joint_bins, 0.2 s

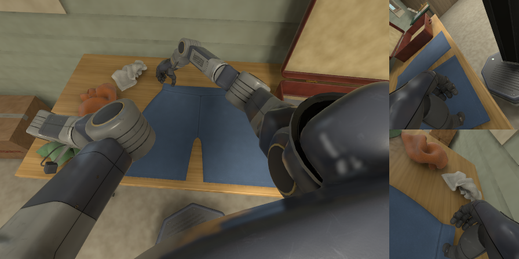R joints 21 61 -55 28 73 -49 -46, 697 -215 864, 0 0 -100, 81 58 0, 40, tips 15 19 124, 21 74 125, 4 74 125, -12 75 122, -28 77 109. L joints -40 77 113 75 -70 -101 -163, 420 102 881, -1 -1 -100, 53 85 -1, 36, tips 15 -23 124, 21 -73 125, 4 -75 125, -12 -75 122, -28 -77 109. Torso joints 655. Base. Head -29 60. Camera 93 -33 1499, 43 -24 -87, -48 -88 0

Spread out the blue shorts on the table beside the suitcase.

120 128 133 111 134 135 115 106 128 128 128 128 128 128 128 128 128 128 128 128 128 128 128 132 119 135 119 132 138 126 108 128 128 128 128 128 128 128 128 128 128 128 128 128 128 128 129 128 128 128 128 128
